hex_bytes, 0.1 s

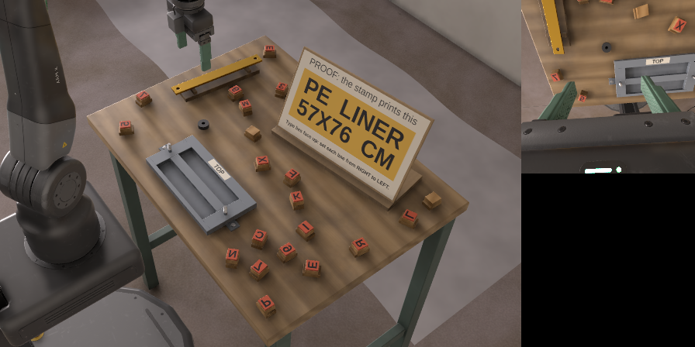R -149 878 1117, 0 100 0, 59 0 -81, 87. Base. Camera 1114, 0 75 66, 100 0 0

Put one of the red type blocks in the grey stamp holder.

79994A87180580180992C800800800
